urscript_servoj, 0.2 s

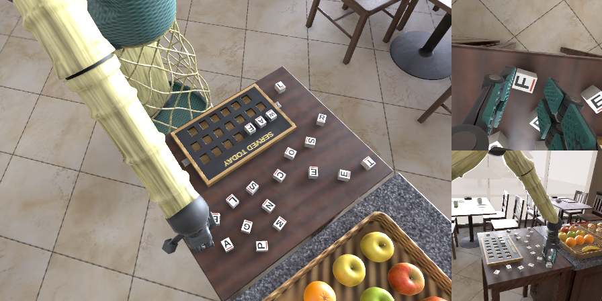R joints 130 22 -10 91 -10 -36 104, 759 -515 926, 0 0 -100, -87 50 0, 41. Torso joints 692. Base. Camera 950 -596 1768, -31 35 -89, 80 60 -4
servoj([2.2764, 0.3848, -0.1825, 1.5906, -0.1711, -0.6362, 1.8204])
rq_move(163)
set_torso([0.692])
set_base([0.000, 0.000, 0.0000])

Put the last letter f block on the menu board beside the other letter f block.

servoj([2.2660, 0.3879, -0.1846, 1.5819, -0.1726, -0.6260, 1.8162])
set_base([0.000, 0.000, 0.0002])
